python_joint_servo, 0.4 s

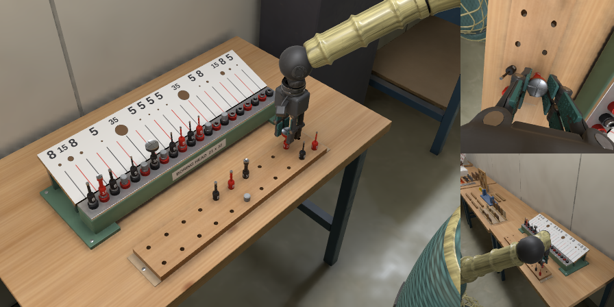R joints 149 50 18 117 -65 -60 -39, 633 -387 86, 0 1 -100, 97 -24 0, 32. Torso joints 523. Base. Camera 219 600 1043, 37 -61 -70, -85 -53 0
arm.servo_j([2.603, 0.880, 0.310, 2.035, -1.137, -1.040, -0.684])
arm.gripper.move(0.032)
torso.move(0.523)
base.move(0.000, 0.000, 0.000)

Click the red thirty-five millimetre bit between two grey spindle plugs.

arm.servo_j([2.628, 0.880, 0.316, 2.030, -1.116, -1.067, -0.695])
arm.gripper.move(0.000)
